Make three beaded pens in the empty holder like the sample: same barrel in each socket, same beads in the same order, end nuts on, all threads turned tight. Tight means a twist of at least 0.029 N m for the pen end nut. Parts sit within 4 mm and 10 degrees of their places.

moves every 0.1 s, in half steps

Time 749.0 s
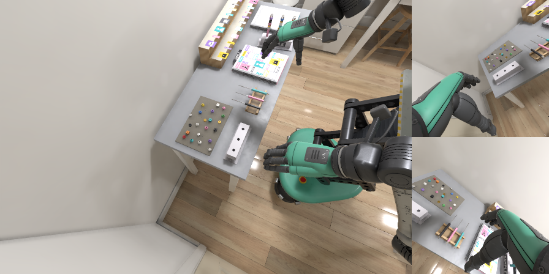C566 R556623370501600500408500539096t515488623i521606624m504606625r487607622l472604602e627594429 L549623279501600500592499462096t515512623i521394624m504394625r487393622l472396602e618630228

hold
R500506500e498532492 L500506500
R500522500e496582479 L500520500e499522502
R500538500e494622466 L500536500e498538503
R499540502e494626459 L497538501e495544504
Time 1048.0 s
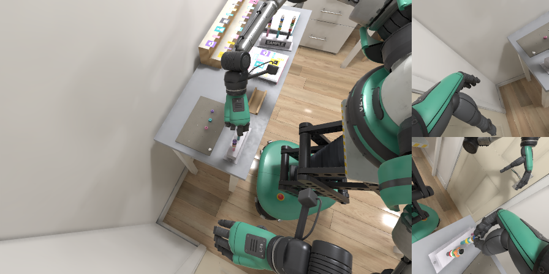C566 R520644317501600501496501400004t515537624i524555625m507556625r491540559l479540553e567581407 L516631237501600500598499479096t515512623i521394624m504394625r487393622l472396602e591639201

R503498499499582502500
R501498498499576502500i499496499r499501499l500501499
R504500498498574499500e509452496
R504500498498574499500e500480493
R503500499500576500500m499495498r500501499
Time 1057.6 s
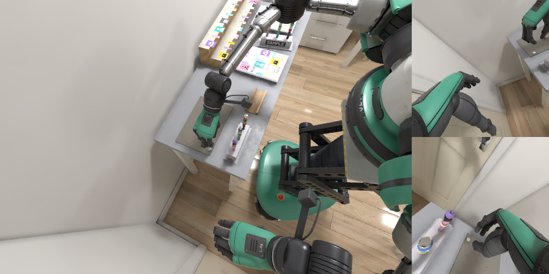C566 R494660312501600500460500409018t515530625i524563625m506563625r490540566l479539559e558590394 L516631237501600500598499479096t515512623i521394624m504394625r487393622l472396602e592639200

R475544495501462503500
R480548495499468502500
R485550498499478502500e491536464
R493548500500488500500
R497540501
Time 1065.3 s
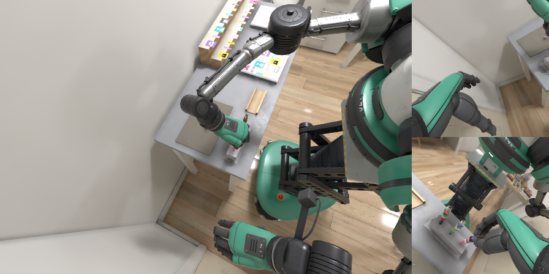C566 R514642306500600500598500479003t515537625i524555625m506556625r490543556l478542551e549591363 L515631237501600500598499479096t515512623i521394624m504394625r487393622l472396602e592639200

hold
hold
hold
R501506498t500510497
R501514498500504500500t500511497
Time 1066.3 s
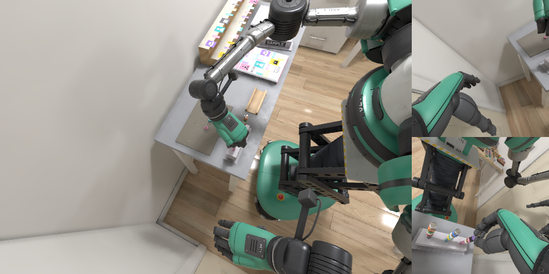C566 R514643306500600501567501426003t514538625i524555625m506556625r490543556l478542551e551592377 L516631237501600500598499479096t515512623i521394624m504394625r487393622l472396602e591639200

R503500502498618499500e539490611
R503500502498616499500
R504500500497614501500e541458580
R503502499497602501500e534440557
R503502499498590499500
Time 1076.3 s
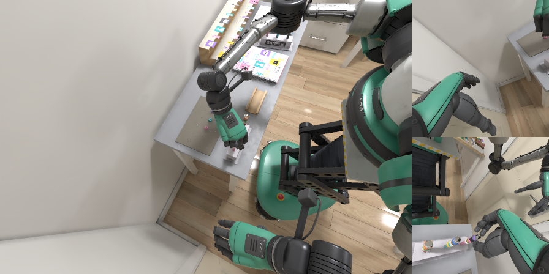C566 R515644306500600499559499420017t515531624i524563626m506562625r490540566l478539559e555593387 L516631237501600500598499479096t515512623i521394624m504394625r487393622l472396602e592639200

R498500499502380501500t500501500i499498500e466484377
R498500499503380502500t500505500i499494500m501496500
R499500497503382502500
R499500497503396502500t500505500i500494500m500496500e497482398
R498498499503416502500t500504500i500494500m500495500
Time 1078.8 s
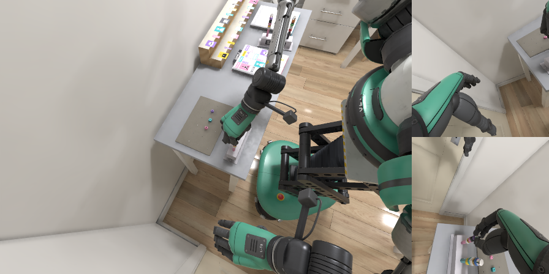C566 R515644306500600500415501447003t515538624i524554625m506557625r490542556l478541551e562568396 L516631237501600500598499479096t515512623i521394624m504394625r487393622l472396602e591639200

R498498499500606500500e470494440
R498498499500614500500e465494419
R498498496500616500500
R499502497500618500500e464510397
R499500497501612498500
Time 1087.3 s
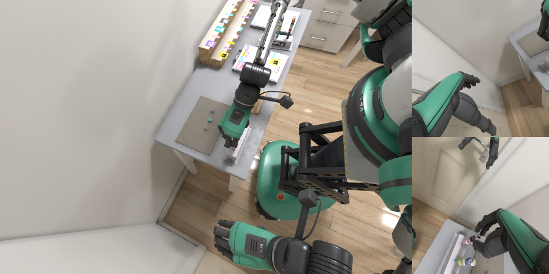C566 R515644306500600500452500412017t515531624i523563625m506563625r490539564l479539559e563573400 L516631237501600500598499479096t515512623i521394624m504394625r487393622l472396602e592639200

R497500501500424500500r500501501l500500501e488580500
R497500501500416500500r500501501e486596489
R499500502500400500500r500501501
R498498499499388502500
R499500497499382502500
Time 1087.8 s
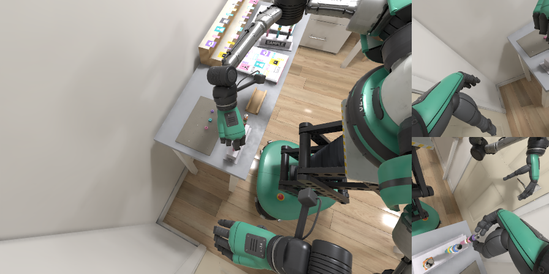C566 R515644306500600500533500406017t515531624i523563625m506563625r491540566l479539560e557592393 L516631237501600500598499479096t515512623i521394624m504394625r487393622l472396602e592639200

R499502497500380500500e459512392
R498502499502380501500e464488384
R498500499502380501500t500504500i500496500m500496500
R498498499502380504500i500495500e482480378
R501498498503388502500t500504500m500496500
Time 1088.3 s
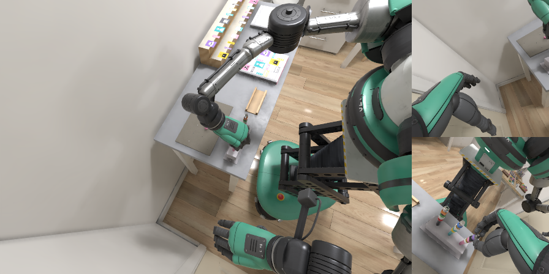C566 R514644306500600498598499482010t515534624i523559625m506559625r491541566l479539560e549592365 L515631237501600500598499479096t515512623i521394624m504394625r487393622l472396602e591639200

R500498500503408502500t500504500i500495500m500496500
R499500502503436502500t500504500i500495500m500496500
R496500502502466504500t500499500i500495500m500496500
R498500503503498502500t500501500i500498500m500501500e500490496
R499500502502532501500t500506498i499498499m500499499l500500499
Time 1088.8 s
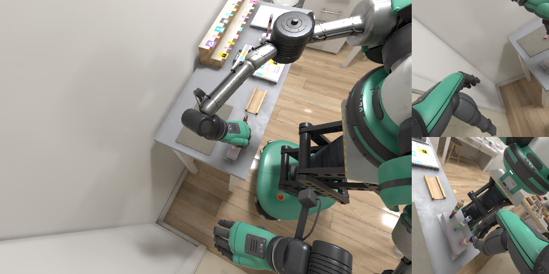C566 R515644306501600500599499516007t515534625i524556626m506556625r491541566l479539560e549590353 L516631237501600500598499479096t515512623i521394624m504394625r487393622l472396602e591639200

R499500502502562501500t501512496i499497498m500498498r499500497l501500497
R499500502500590500500t501510497
R501500503500608500500i499495498m500496498e506510604
R501498503498616499500t501508497m500495498r500500497l501500497
R501498503498618499500e528502626
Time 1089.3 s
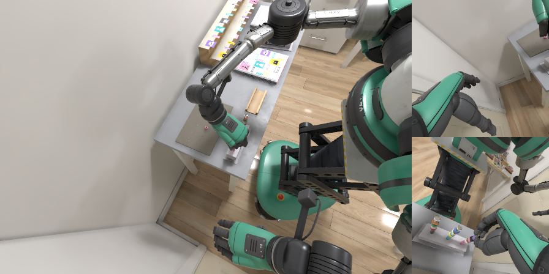C566 R514644306500600500577500436004t515537624i524556625m507557624r490540562l479539556e550592373 L515631237501600500598499479096t515512623i521394624m504394625r487393622l472396602e592639200

R502498501498618499500r500500497
R502498501500618500500t502509498r500501497l500500498
R504498500497616501500e543472595
R504498500497610501500e539446575
R503498499497598501500m499496499r500501498l500501498
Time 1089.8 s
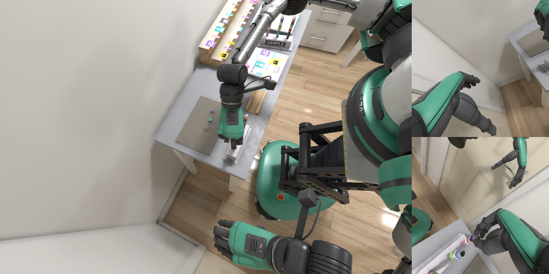C566 R515644306501600501488501401004t515537624i524556625m507556625r490541559l479539553e560586398 L516631237501600500598499479096t515512623i521394624m504394625r487393622l472396602e592639200

R503500499499586502500e520424521
R503498499499580502500
R503498499500576500500t501509497r500501498l500501499e508426491
R504500498499574497500
R501500498499576497500
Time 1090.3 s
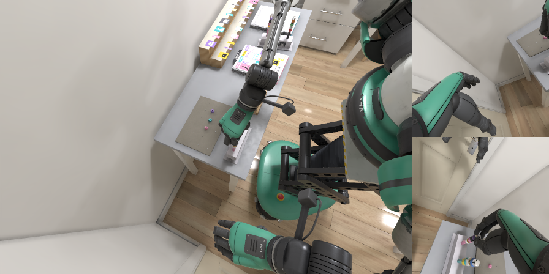C566 R515644306501600500428501430004t515537624i524556625m506556625r490542556l478541551e563570398 L516631237501600500598499479096t515512623i521394624m504394625r487393622l472396602e591639200

R500500500500588500500e484484465
R501500498500602500500
R499500497500612500500e467490427
R499500497500616500500
R499500497502618501500
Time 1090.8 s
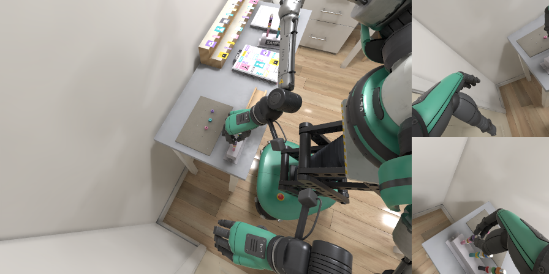C566 R515644306500600499401500514004t515537624i524556625m506556625r490542556l478541551e556567385 L516631237501600500598499479096t515512623i521394624m504394625r487393622l472396602e592639200

R499500497503616499500e468516397
R501500498501600498500
R503500499501578498500
R503500499501546498500
hold
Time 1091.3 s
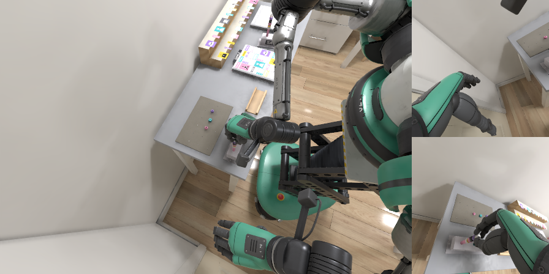C566 R515644305500600500431500573004t515537624i524556625m506556625r490542556l478541551e551571367 L515631237501600500598499479096t515512623i521394624m504394625r487393622l472396602e591639200

hold
hold
R500500500500506500500t501505499i499497499m500498499
Rt500501500i500499500m500499500
R500500500500482500500t500499500i500501500m500501500
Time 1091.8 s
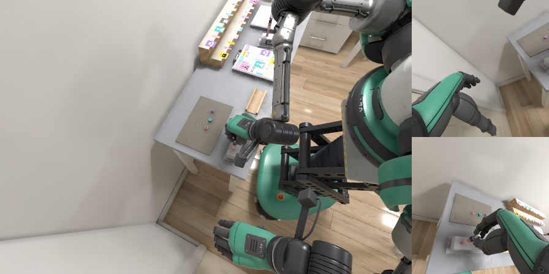C566 R515644305500600500433500574005t515536625i524556626m506556625r490542556l478541551e551572366 L516631237501600500598499479096t515512623i521394624m504394625r487393622l472396602e591639200

R502500501500450500500t500499500i500502500m500502500e504506544
R501500503500418500500t500498500i500503500m500503500
R501500503500396500500t500497500i500503500m500503500
R501498503500384500500t500495500i500505500m500505500r500498502l500499502e531486600
R502498501500380500500t500497500r500498506l500499505
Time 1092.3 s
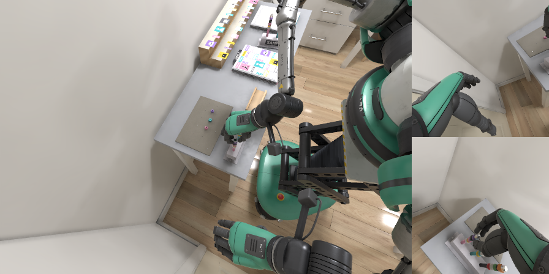C566 R515644305500600500400500502014t515532625i524561626m506561625r490541557l478540552e555571383 L516631237501600500598499479096t515512623i521394624m504394625r487393622l472396602e591639200

R502498501499382502500t500498500r500500505e541496592
R501500503497386501500r500499504
R499498502497400501500r500500502l501500502
R499498502498414499500r500500502
R497498501498422499500r500500502l500500502
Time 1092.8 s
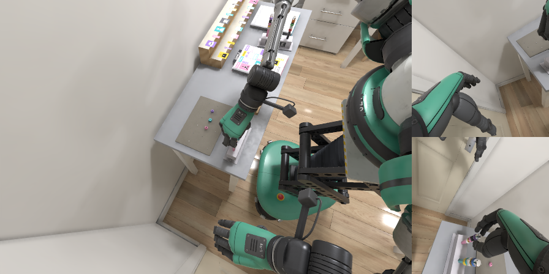C566 R515644306500600501435501424017t515531625i524563626m506563625r490541563l479540557e562572399 L516631237501600500598499479096t515512623i521394624m504394625r487393622l472396602e592639200

R496498500497424501500r500500502l500500502
R496498500499424502500r500500502e495562509
R497500501499424502500r500500502e489582498
R499500502500412500500l500500501e481590477
R499500502500394500500
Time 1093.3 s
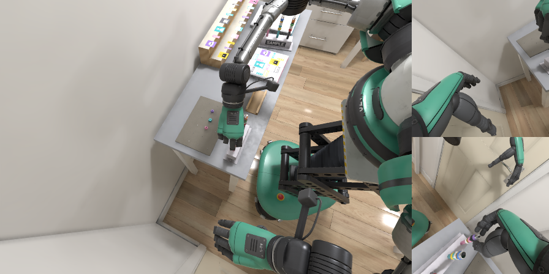C566 R515644306500600500501500400017t515531625i524563626m506563625r490541565l478540559e560587399 L516631237501600500598499479096t515512623i521394624m504394625r487393622l472396602e591639200

R498500499500384500500
R499500497499380502500l501499501e459520404
R499500497501380503500
R499500497502380501500t500502500i500498500m500499500e466482377
R499500497502380501500t500506500i500494500m500495500
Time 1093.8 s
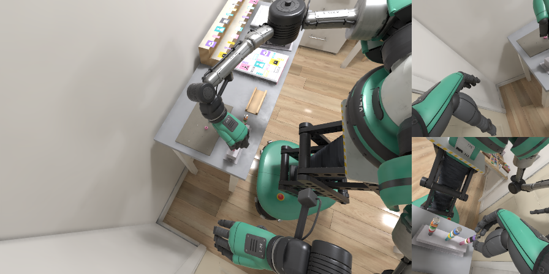C566 R515644306501600499587499450016t515532625i524562626m506563625r490541566l479539560e551593375 L516631237501600500598499479096t515512623i521394624m504394625r487393622l472396602e591639200

R498500499503382502500
R500500500503396502500t500505500i500494500m501495500e496480400
R500498500503416502500t500505500i500494500m500495500
R499498502502448504500t500500499i500493499m500495500
Rt500504499i499497499m500499500
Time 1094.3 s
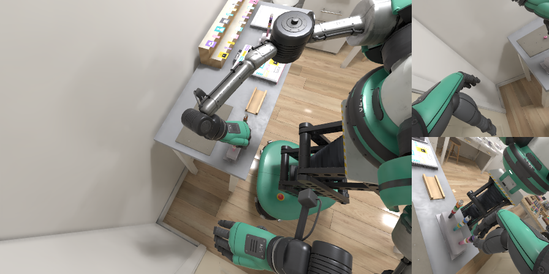C566 R515644305501600499598499519005t515535625i525554626m506556626r490541566l479539560e549589354 L516631237501600500598499479096t515512623i521394624m504394625r487393622l472396602e591639200

R498500503503512502500t501509497i499497498m500499498r500500499l500501498
R499500502502542501500t501514496i498497498m500498498r500500497l500500497
R499500502502574501500t501512496l501500497
R499498502500600500500i499494498m500495498r500500497l501500497e502508590
R501498503500614500500i499494498r500500497
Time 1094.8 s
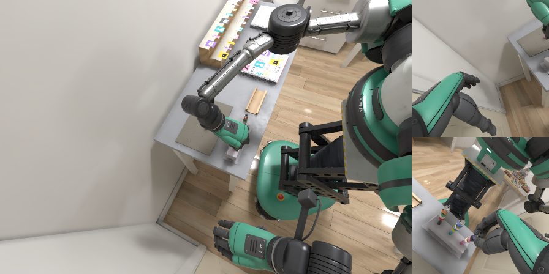C566 R514644306500600500593500464003t515538624i524556626m506557625r491540562l479539556e549591364 L515631237501600500598499479096t515512623i521394624m504394625r487393622l472396602e591639200

R501498503498618499500m500494498l500500498
R503498502498618499500r499500497l500500498e530504622
R502498501497618501500
R502498501497616501500r500501497l500501498e541478603
R502498501497614501500
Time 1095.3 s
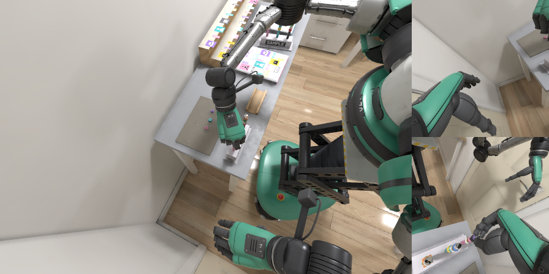C566 R515644306500600501518501402003t515538624i524555626m507557625r490541558l479540553e557591392 L516631237501600500598499479096t515512623i521394624m504394625r487393622l472396602e592639200

R503498499498604499500e533442559
R503498499497590501500r499501498l500501498
R503498499499580502500e517426515
R504498498500576500500
R503498499499576497500m499495497r500502499l500501499e505428484
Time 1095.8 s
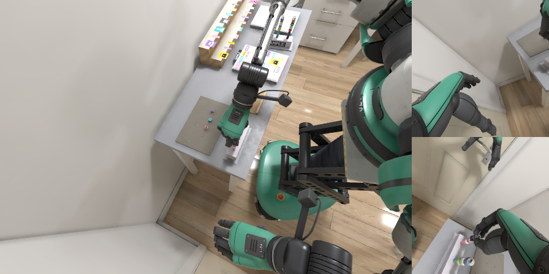C566 R515644306500600501445500416003t515538624i524555626m507557625r490542556l478541551e563575400 L516631237501600500598499479096t515512623i521394624m504394625r487393622l472396602e591639200

R503500499498574499500
R501500498500580500500
R501500498500592500500
R499498497500604500500e471494443
R499498497500612500500
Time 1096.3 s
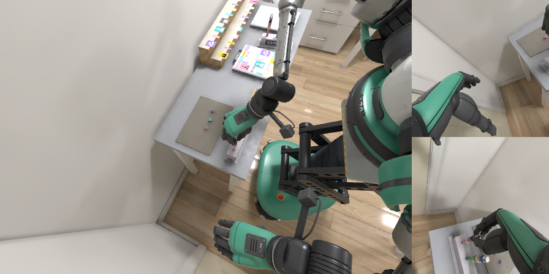C566 R515644306500600500402500479003t515538624i524555626m506556625r490543556l478542551e559568392 L516631237501600500598499479096t515512623i521394624m504394625r487393622l472396602e592639200

R498498496500618500500e461498405
R499500497501620498500
R501500498503612499500e472512402
R502500501503594499500
R500498500501570498500
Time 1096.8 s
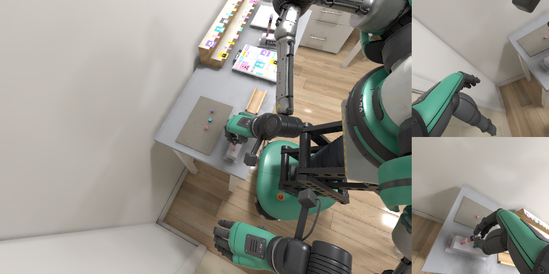C566 R515644305499600500425500566003t515538624i524555626m506556625r490543556l478542551e552570370 L516631237501600500598499479096t515512623i521394624m504394625r487393622l472396602e591639200

R502498501501538498500
R502500501
hold
hold
hold
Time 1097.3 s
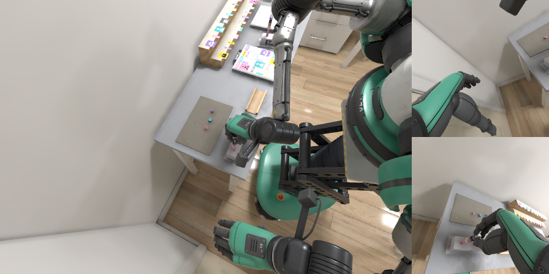C566 R515644305500600500432500573003t515538624i524555626m506556624r490543556l478542551e551572366 L516631237501600500598499479096t515512623i521394624m504394625r487393622l472396602e591639200

R500500500500504500500t501506499i499496499m500497499
Rt500501500i500499500m500499500
R500500500500482500500t500499500i500501500m500501500
R500498500500452500500t500499500i500502500m500502500e507484535
R502498501500418500500t500498499i500502499m500502499
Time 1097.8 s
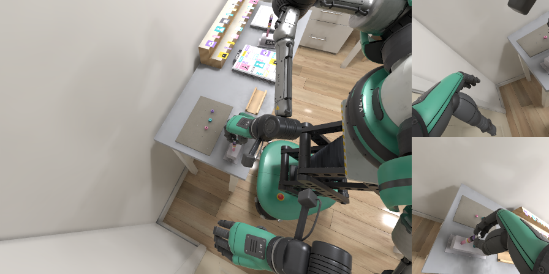C566 R515644305500600500419500558007t515536625i525557626m506558625r490543556l478542551e551571369 L515631237501600500598499479096t515512623i521394624m504394625r487393622l472396602e591639200

R503498502500396500500t500498500i500503500m500503500e523478586
R502500504500384500500t500495500i500506500m500506500r500498502l500499502
R501500503498382499500i499505500m500505501r500499504l500499503e537492599
R501500503498380499500m501502501r500498507l501498506
R500498500497384501500l500499504e538488569
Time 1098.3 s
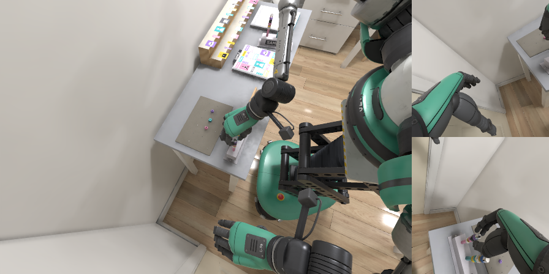C566 R515644306501600501408501461017t515531624i524563625m506563625r490541561l478540555e559568391 L516631237501600500598499479096t515512623i521394624m504394625r487393622l472396602e591639200

R499498502497400501500r500500504
R497496501499416502500r500500502l500500502
R497498501499426502500r500500502
R497500501497428501500
R497498501498428499500r500500502l501500501e493578516
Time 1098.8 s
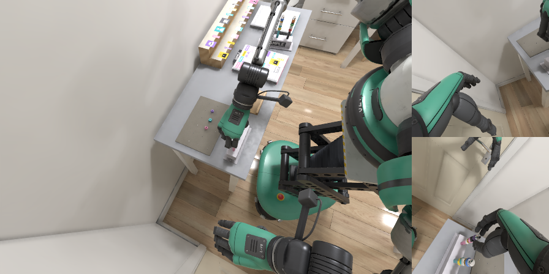C566 R515644306500600500456500410017t515531624i524563625m507563626r490541565l478540558e563570399 L516631237501600500598499479096t515512623i521394624m504394625r487393622l472396602e591639200

R497498501500426500500r500499501l501500501e489598507
R499500502500416500500r500499501
R500504500499402502500l500499501
R498500499499390502500
R499500497499384502500e458528410
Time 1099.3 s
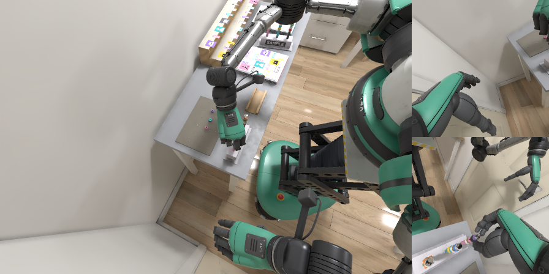C566 R515644306500600500536500407017t515531624i524563625m507563626r490540566l478539559e557590393 L516631237501600500598499479096t515512623i521394624m504394625r487393622l472396602e592639200

R499500497502382501500
R499500497502380501500
R498500499502380501500t500505500i500495500m500494500e476492376
R500500500501380503500
R500498500502390504500t500505500i500495500m500494500
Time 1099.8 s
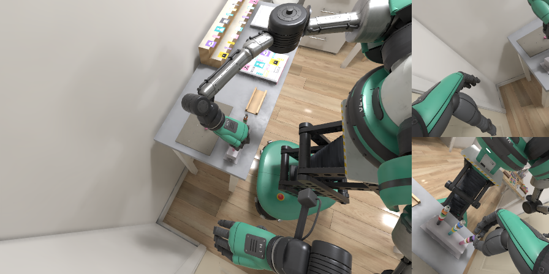C566 R515644306501600498599499483009t515535625i524559625m507558626r490540566l478539559e549591365 L515631237501600500598499479096t515512623i521394624m504394625r487393622l472396602e591639200

R500500500503410502500t500505500i500495500m500494500e501482417
R497498501505438503500t500501500i500495500m500494500
R497498501505468503500t500502499i500499499m500498499
R499500502502502501500t501508497i499498498m499498497r500500499l501500499
R499500502502534501500t501513495i499497498m499497497r500500497l501500497
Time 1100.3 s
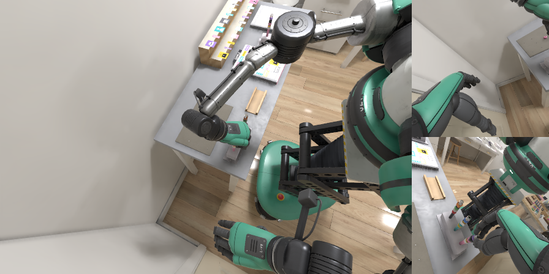C566 R515644305501600500599499515005t515536624i524557625m506555625r490540565l479539559e549589353 L516631237501600500598499479096t515512623i521394624m504394625r487393622l472396602e592639200

R498500503501566503500t501512496
R501500503499592502500t500510497i499495498r500500497e498510585
R501498503498610499500t500508498i499494498r500500497l501501497
R501498503498618499500e516508621
R501498503498618499500r500500497
